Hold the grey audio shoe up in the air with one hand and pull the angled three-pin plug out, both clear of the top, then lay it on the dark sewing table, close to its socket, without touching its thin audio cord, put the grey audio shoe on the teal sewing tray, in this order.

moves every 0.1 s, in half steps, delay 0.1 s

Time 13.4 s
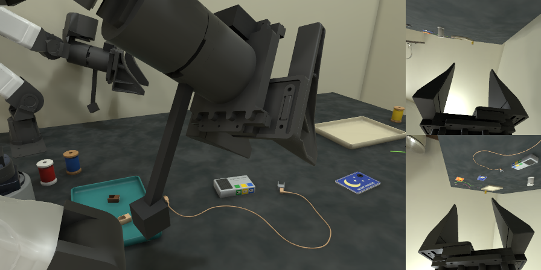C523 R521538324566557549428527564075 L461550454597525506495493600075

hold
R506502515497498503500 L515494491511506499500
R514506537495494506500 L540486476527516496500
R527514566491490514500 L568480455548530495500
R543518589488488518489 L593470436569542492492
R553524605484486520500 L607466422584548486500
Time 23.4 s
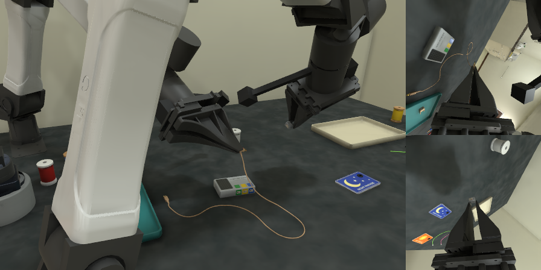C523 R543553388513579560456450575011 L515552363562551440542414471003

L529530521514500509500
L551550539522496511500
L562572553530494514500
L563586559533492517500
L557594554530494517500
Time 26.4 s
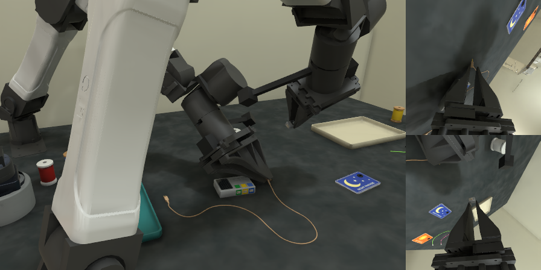C523 R543553388513579560456450575011 L531573373558566453552425459013

hold
L484512507502502507500
R504500501 L477506512
L465496521502504507500
R501500498 L455480530
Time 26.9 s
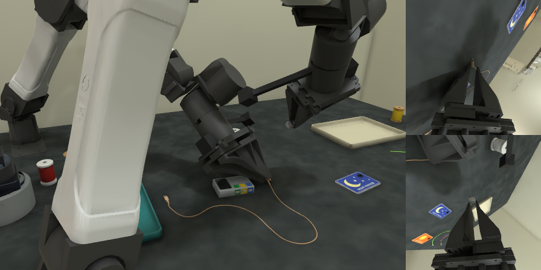C523 R543553388513579560456450575011 L529573375558567453553426459014

R479496491499496494500 L444458547505496507500
R451492478498488490500 L437438562508488506503
R414488460491476485500 L425428576511482506500
R382492445487462481500 L415430588515476507507
R367496438482454478500 L405442595518474510500
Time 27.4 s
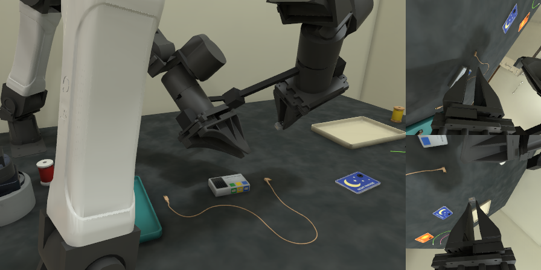C523 R532552384511579560448454572011 L518560385559569458556427460021

R359500432479450478500 L399452598520474511504
R362502429478450477500 L397466604520472511500
R363504427479448475500 L394476607520472511504
R364504426477450474500 L393484609521474509500
R366508424477450474500 L396488606522478511500
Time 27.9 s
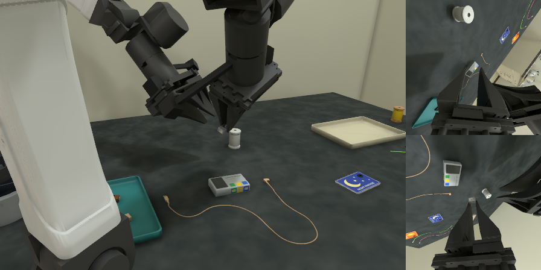C523 R505551373505583555422468554011 L500551402563573473563432462029

R369512424476454475500 L406494596521480509500
R370518422478458477500 L420498582519484508500
R373524422476460475500 L443504557
R373532425477460474500 L467506535511494506500
R379542433480462474500 L483506517
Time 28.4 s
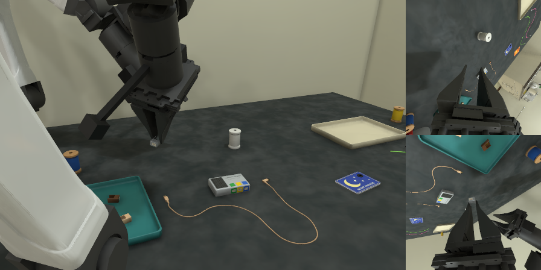C523 R477553362499588548405485526011 L487549415563577486569437463029

R389556443485466475500
R414576456489478478500
R442590470
R470584489500504490500
R488564508
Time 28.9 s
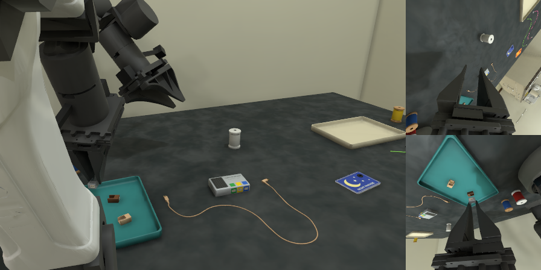C523 R460567351501593538400498506011 L487550416562577487569438463029

R495536519
hold
R499504520
hold
hold
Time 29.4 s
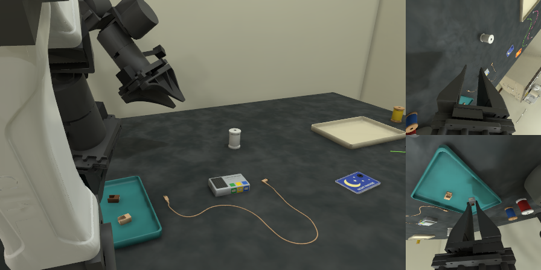C523 R459572352502591540400499509011 L487550416562577487569438463029

R500506513506500499500
R500514518507498498500
R499524520508496499500
R500530518
R501530498501496498500
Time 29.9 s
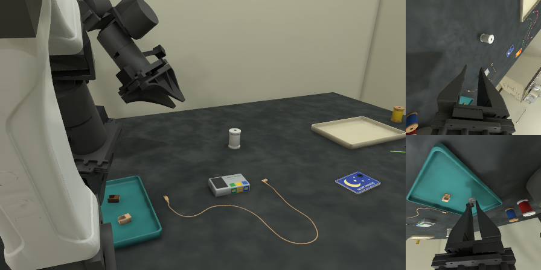C523 R459575353503591541400499509011 L487550416562577487569438463029

R501528480493496499500
R503522471487496500500
R502518468486496499500
R502518468
hold
R504514470487498500500
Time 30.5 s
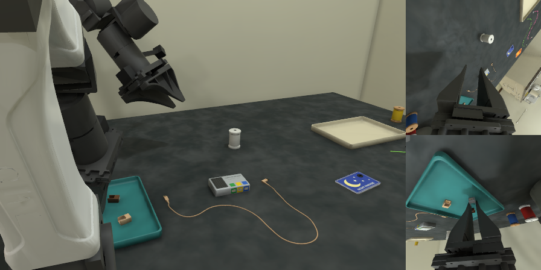C523 R459578352503592540400500507011 L487550416562577487569438463029

hold
hold
R500508482492498501500
R500504490496500499512
R501502493
R502504491496500499500
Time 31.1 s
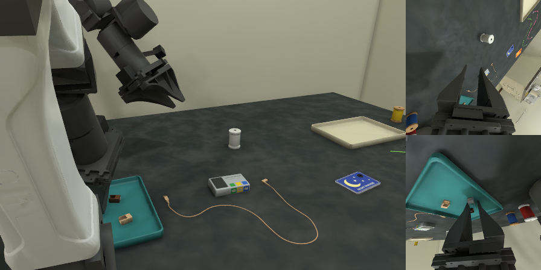C523 R459577352502591541400499507023 L487550416562577487569438463029

hold
R504504488
R504492488
R504476488
R505448484497502497500
R505420481497502497511
R506398471
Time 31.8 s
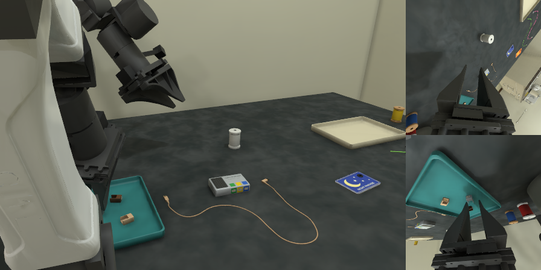C523 R459573353501590543400498507023 L487550416562577487569438463029

R507388459491504495510
R509396448
R511414442
R513446446
hold
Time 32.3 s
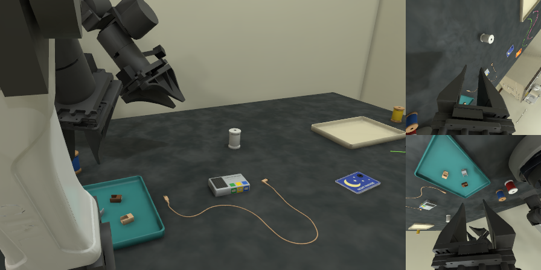C523 R458552351501589545400498507040 L487550416562577487569438463029

hold
hold
hold
hold
hold
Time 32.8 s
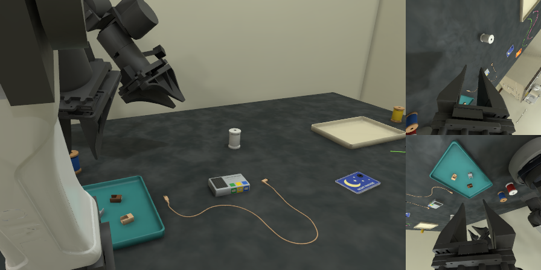C523 R459550347503591540400500508040 L487550416562577487569438463029

hold
R503498497500502500500
hold
hold
hold
hold
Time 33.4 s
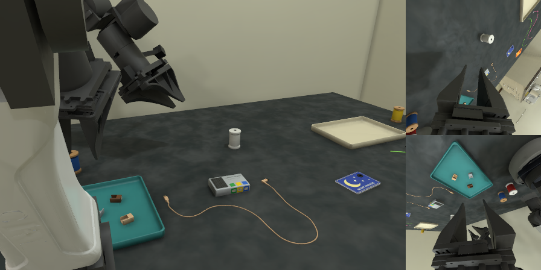C523 R460550346503591540400500508040 L487550416562577487569438463029

hold
hold
hold
hold
hold
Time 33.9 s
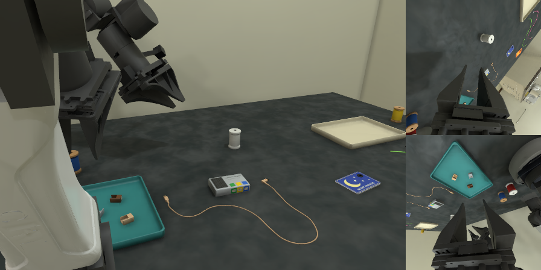C523 R460550346503591540400500508040 L487550416562577487569438463029

done
